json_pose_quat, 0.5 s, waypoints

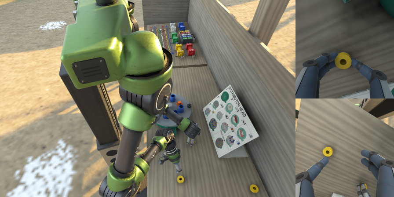R 188 -217 934, 1 1 -100, -28 96 1, 80, tips 0 -49 145, 12 48 146, -12 48 146. L 393 -70 851, 0 0 -100, 69 72 0, 29, tips 0 21 144, 12 -24 146, -12 -25 147. Base. Camera 16 -561 1888, 13 68 -72, 96 -26 -7
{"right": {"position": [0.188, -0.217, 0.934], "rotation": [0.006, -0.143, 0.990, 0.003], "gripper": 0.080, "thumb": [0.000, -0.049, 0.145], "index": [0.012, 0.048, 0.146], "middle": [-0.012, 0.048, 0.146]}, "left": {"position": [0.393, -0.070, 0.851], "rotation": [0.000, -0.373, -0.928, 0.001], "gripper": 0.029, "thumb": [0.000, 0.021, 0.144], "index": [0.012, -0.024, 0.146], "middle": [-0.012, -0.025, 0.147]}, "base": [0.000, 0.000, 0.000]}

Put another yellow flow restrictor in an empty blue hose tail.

{"right": {"position": [0.188, -0.217, 0.935]}, "left": {"position": [0.371, 0.009, 0.980], "rotation": [0.008, -0.302, -0.953, 0.019], "gripper": 0.014, "thumb": [0.000, -0.016, 0.123], "index": [0.012, 0.008, 0.132], "middle": [-0.012, 0.008, 0.132]}}
